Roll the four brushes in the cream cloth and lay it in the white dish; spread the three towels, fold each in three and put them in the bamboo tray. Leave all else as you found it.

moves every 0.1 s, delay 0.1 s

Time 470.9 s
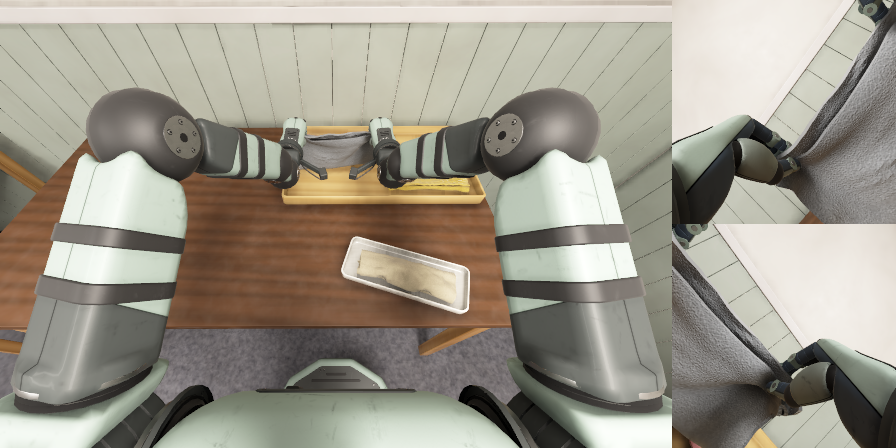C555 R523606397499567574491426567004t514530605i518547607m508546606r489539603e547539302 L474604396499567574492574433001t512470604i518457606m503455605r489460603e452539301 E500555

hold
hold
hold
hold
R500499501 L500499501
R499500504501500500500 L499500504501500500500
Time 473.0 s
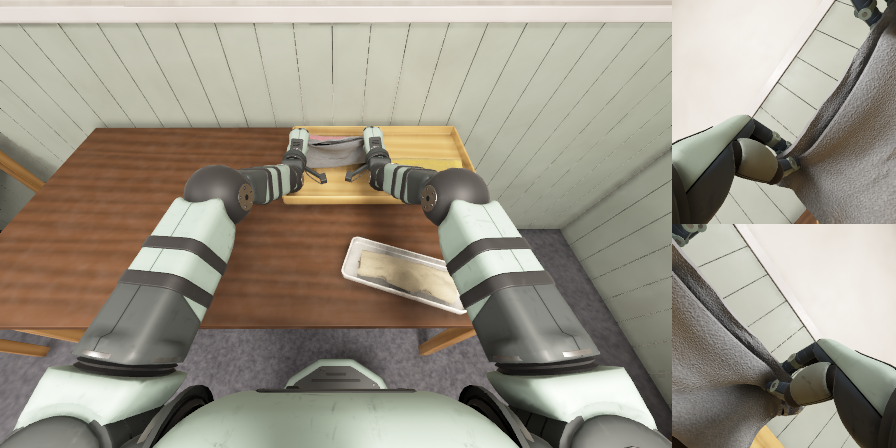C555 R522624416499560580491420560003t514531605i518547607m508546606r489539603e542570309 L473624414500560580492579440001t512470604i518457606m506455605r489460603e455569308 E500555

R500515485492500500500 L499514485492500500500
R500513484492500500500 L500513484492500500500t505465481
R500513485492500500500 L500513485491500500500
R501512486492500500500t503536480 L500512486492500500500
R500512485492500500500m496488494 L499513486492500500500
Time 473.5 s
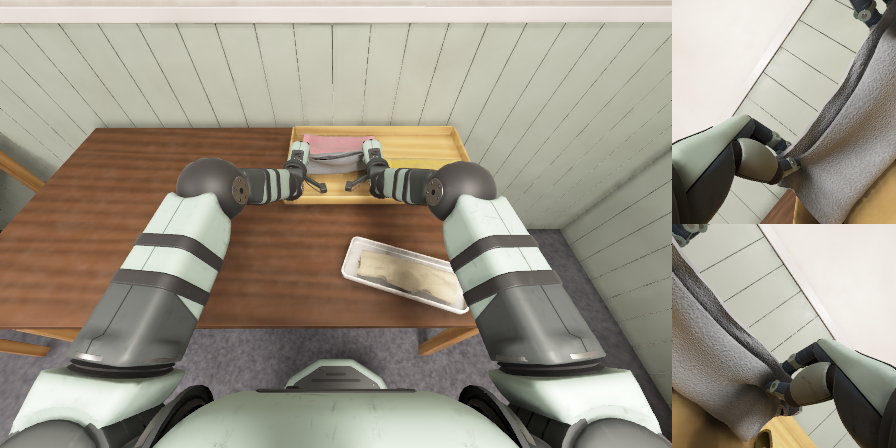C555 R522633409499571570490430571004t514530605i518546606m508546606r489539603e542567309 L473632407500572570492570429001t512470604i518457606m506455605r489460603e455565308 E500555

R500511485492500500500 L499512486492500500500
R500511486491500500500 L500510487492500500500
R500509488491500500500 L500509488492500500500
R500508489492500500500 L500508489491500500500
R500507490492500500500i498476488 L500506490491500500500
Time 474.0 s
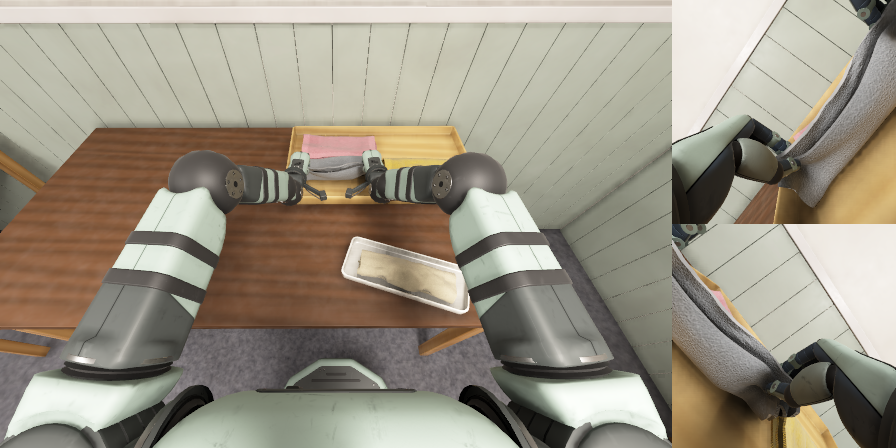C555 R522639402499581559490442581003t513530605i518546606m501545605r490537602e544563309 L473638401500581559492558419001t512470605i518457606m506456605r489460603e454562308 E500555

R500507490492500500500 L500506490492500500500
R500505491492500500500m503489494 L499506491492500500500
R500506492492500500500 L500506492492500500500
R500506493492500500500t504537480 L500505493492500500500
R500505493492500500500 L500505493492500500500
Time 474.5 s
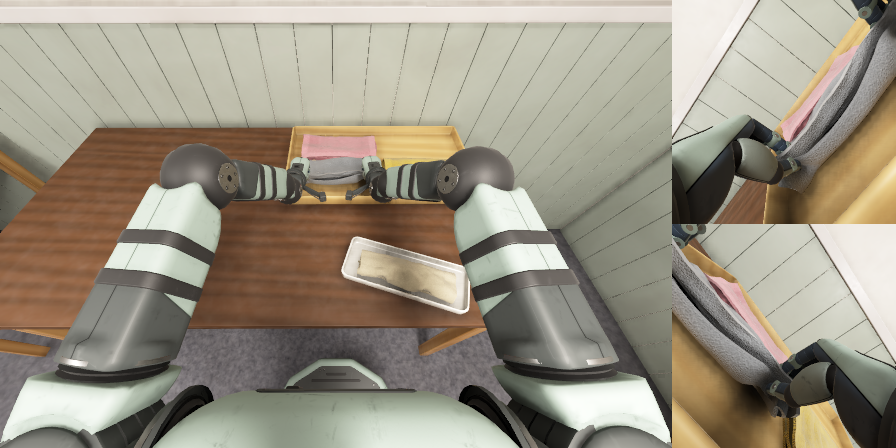C555 R522644398499589546490454588003t513529605i518546606m501545605r490537602e544561308 L473643396500589546492545411001t512470605i518457606m506456605r489461603e453559308 E500555

R500504494491500500500 L500505494492500500500
R500504495492500500500 L500505495492500500500m498510495
R500504496493500500500 L500504496493500500500
R500504496494500500500 L500503496494500501500
R500502497495500500500 L500502497495500501500
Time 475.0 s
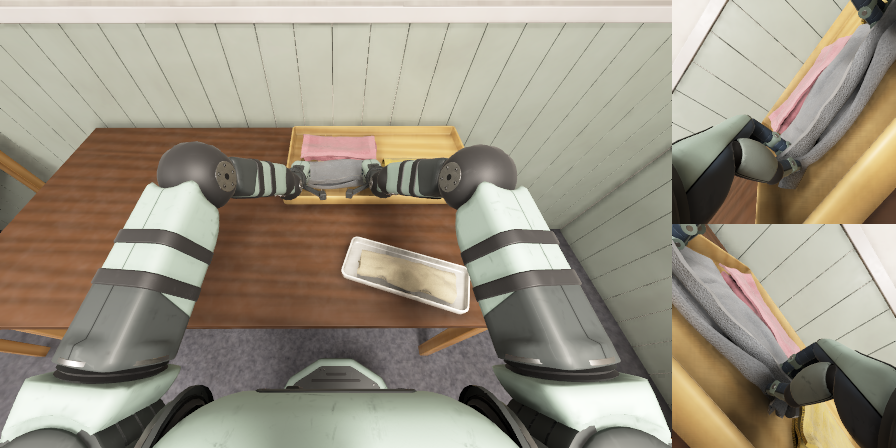C555 R522647395499594533490467594003t514529605i518545606m501545605r490537602e545560308 L473646394500594533492533406001t512471605i518457606m506456605r489461603e453558307 E500555

L500500498497500500500
R500500498499500500500
R500500498
L500500499
hold
hold
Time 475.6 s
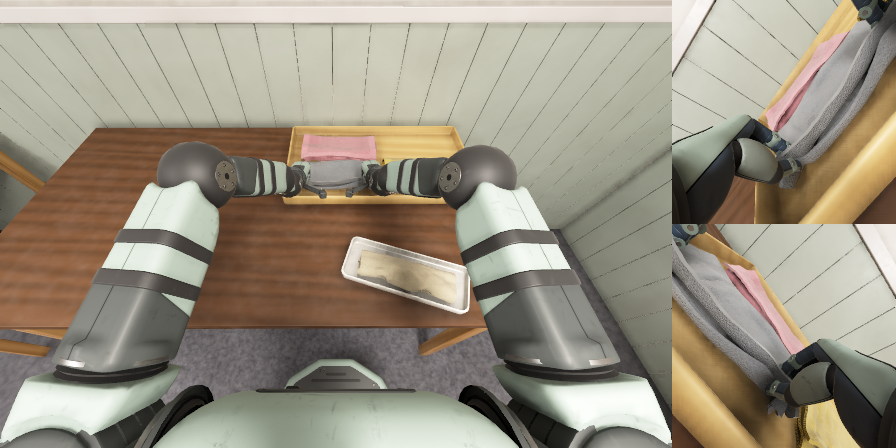C555 R522647395499596529490471595003t514529605i518545606m501544605r490537602e545560308 L473646393500596529492529405001t512471605i518458606m506456605r489461603e453559307 E500555

hold
R500498499
hold
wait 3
R501499497t503534483i498480491m502492496r500499499 L499499498t505468483i497519490m498508496r500499500
R501499496t501517493i500494497m501502499r499510501 Lt502484493i499504497m498498499r499490501
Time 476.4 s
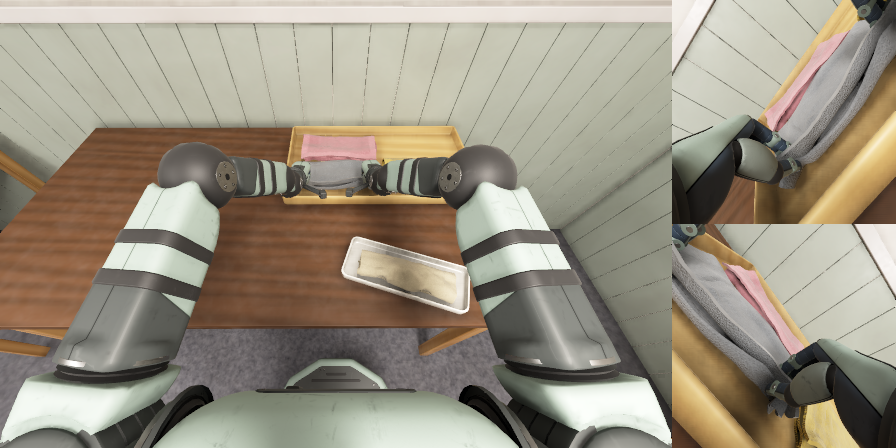C555 R522647395499596529490471595003t514529605i518545606m501544605r490537602e545560308 L473646393500596529492529405001t512471605i518458606m506456605r489461603e453559307 E500555

R501499496497500500500t499496498i500511499m501513500r499518502 L499499498497500500500t501505499i500487500m498487500r500483500
R501498497494500500500t499488499i499517500m501514500r500520501 L499499497494500500500t501513500i499482500m500484501r500482500
R500498497493500500500t499486500i499517499m502515500r501514499 L499498497493500500500t501516500i499482499m500484500r501489499
R500498496493500500500t499489500i500510499m501508500r501509499 L500497496493500500500t500511500i499489499m500492500r501492499
R500498495493500500500t500496500i500502499m501503500 L500497496493500500500t500504500i500497500
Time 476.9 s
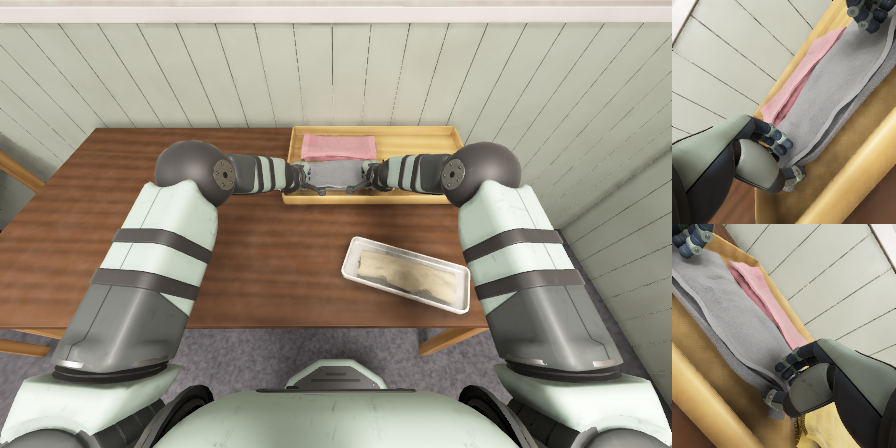C555 R522647393499598522490478597031t513518604i517562605m503561605r489559602e545559308 L472646392500598521492521403030t513482604i517439605m503438605r489441603e452558307 E500555

R501498496493500500500i500499500 L500498496493500500500
R500498496492500500500t500501500m500499500 L500499497492500500500t500499500m500501500
R500499496491500500500 L500498497491500500500
R500498497491500500500 L500498496491500500500t500499500
R500498496490500500500 L500497496491500500500
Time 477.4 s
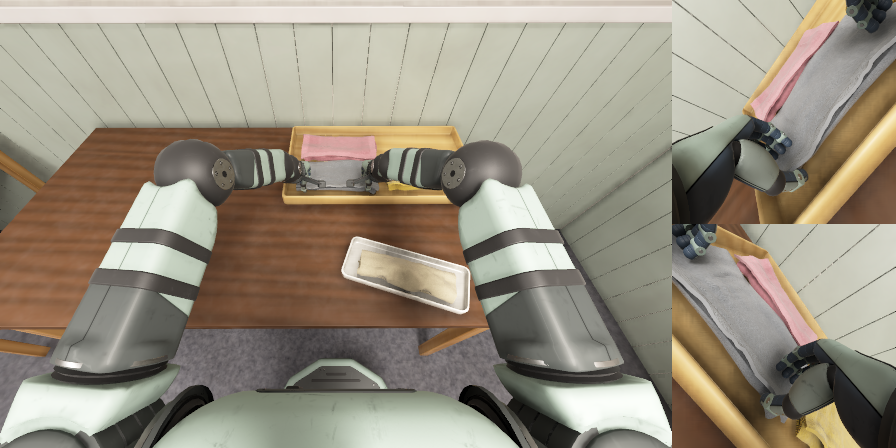C555 R522647391500600507490493599033t513516604i518562605m504562605r490562602e545558308 L472646390500600507492507401033t513484604i518438605m503438605r490437602e453557307 E500555

R500497496490500500500 L500497497491500500500
R500497496491500499500 L500497497491500500500
R500494497493500499500 L500494496492500500500
R500490497495500500500 L500491496494500500500
R501486497 L500486497
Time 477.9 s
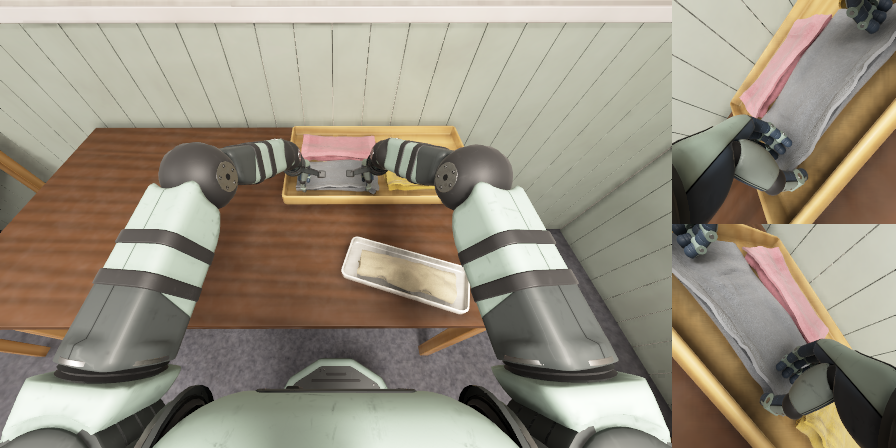C555 R522645389500600491490509599033t513517604i518562605m504562605r490562602e543560308 L473644389500600491492491401032t513483604i518438605m503438605r490437602e453559307 E500555

R501483494 L500483495
R500478485501500500500 L500478486502500500500
R500473475503500500500 L500474475504500500500
R500470470505500500500 L499470470505500500500
R500471471505500500500 L499471471504500500500
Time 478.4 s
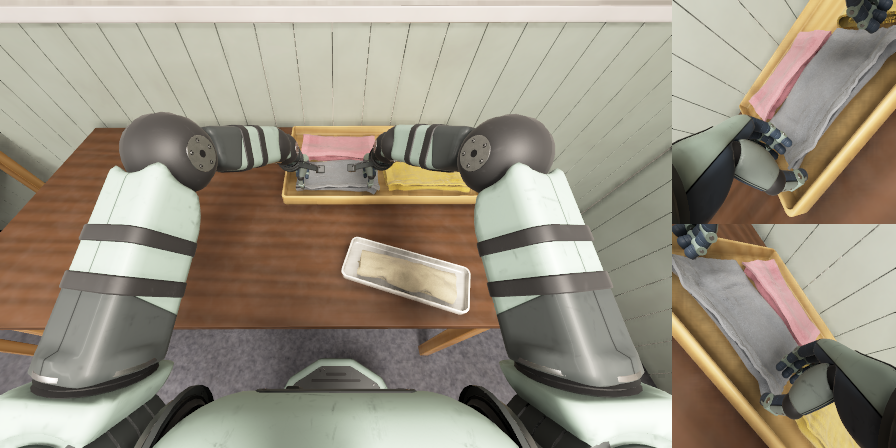C555 R523634382500600493491507599033t513517604i518562605m504562605r490562602e546548305 L473634382500600493492493401032t513483604i518438605m503438605r490437602e452547304 E500555

R499482482 L500482482502500500500
R500494493 L500494494
L500501500500500500500
R500501501500500500500
hold
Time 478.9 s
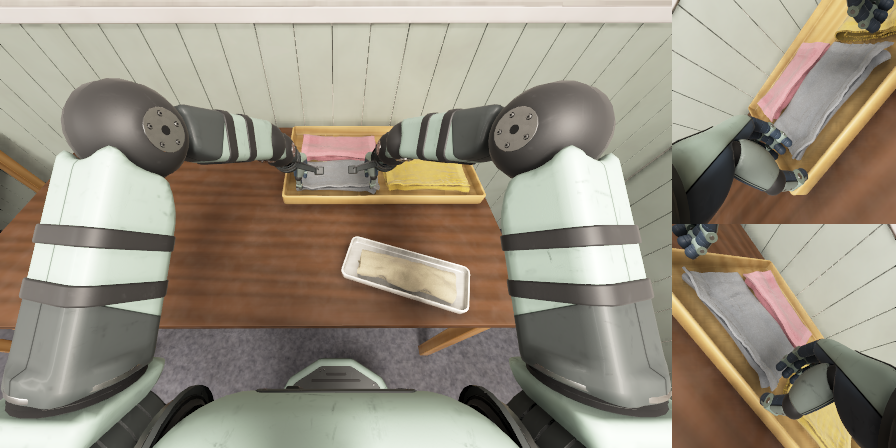C555 R522628377500600496491504599033t513517604i518562605m504562605r490562602e548537300 L473628376500600497492497400032t513483604i518438605m503438605r490437602e450536299 E500555

hold
hold
hold
R502499497t500496500i500504500m500504500r500505500 L498498497t500504501i500496500m500496501r500496500
R504497493500499500500t500492500i500508500m500508500r500508500 L496496494500501500500t500508501i500493500m500492501r500493500
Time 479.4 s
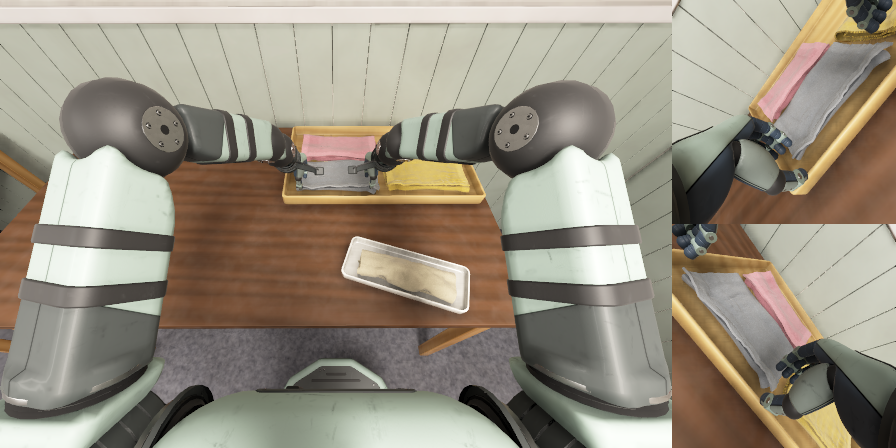C555 R522628377500600497491503600033t513517604i518562605m504562605r490562602e548537301 L473627376500600497492497400032t513483604i518438605m503438605r490437602e450536300 E500555

R508492486500498500500t500490500i500510500m500511500r500511500 L494493487500502500500t500510500i500490500m500490500r500490500
R511489481501497500500t500489500i500511500m500511500r500511500 L491490481500503500500t500511500i500489500m500489500r500489500
R513487477501496500500t500489500i500511500m500511500r500511500e519484489 L488487476501504500500t500512500i500489500m500489500r500489500
R515486474501496500500t500488500i500511500m500511500r500511500 L486486474501504500500t500512500i500489500m500489500r500489500
R516486473500495500500t500488500i500511500m500511500r500510500 L486487474501504500500t500511499i500489499m500489499r500490500
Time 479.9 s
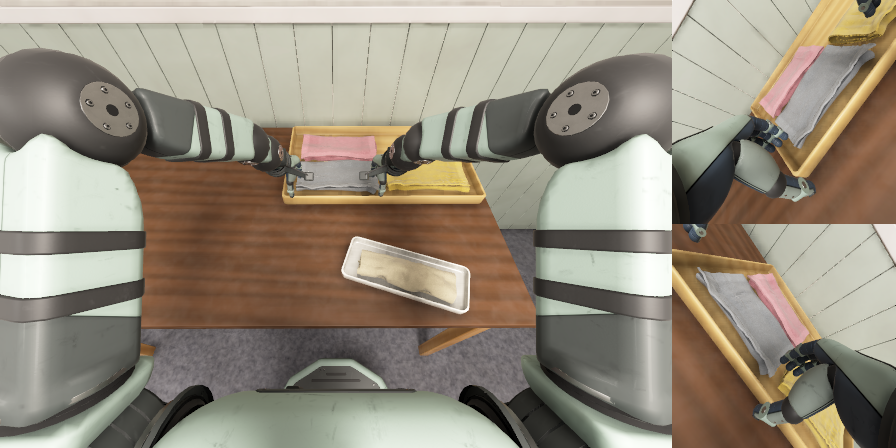C555 R528624369500600498486502599064t513502604i518578605m503578605r490579603e554530296 L468623368500600498487498401064t513499605i518422606m503422606r490422603e445529295 E500555

R516486473500495500500t500490499m500510500r500508500 L486487474500504500500t500509498i500491498m500490499r500492500e480484485
R515486473500496500500i500505499r500506499 L486486473500505500500m500493500r500493499
R516485473501496500500 L486486473500505500500
R516485473501495500500 L486486473501504500500t500502500i500499500
R516486473500495500500r500501500 L486486473501504500500
